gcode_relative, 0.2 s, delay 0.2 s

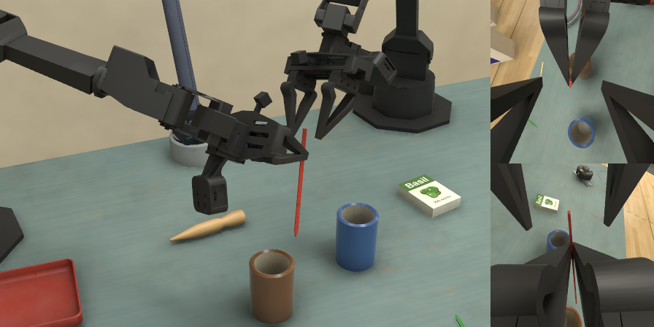R 430 -28 223, 9 83 -55, 93 12 34, 1. L 414 -5 251, 34 -53 -78, -94 -12 -33, 59. Camera 1154 -488 734, -76 39 -52, 47 88 -3

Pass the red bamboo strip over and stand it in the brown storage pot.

T1 G91 G1 X-2.3 Y-4.9 Z1.6 A0.7 B1.7 C1.4 S0.0
T2 G91 G1 X-7.2 Y15.1 Z20.1 A0.4 B-0.2 C0.2 S65.7
